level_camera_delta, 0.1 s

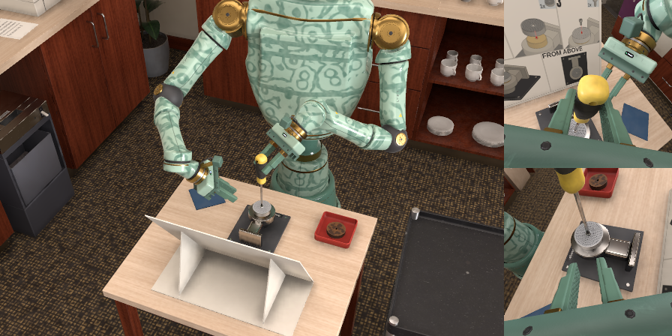R -85 1204 1240, 70 71 7, 9 1 -100, 24. L 7 1096 1243, -70 56 -44, -53 -1 85, 32. Base. Camera 1342, -1 66 75, 100 2 0

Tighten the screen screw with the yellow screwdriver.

R500500500 L500498500500500499468 B500500500
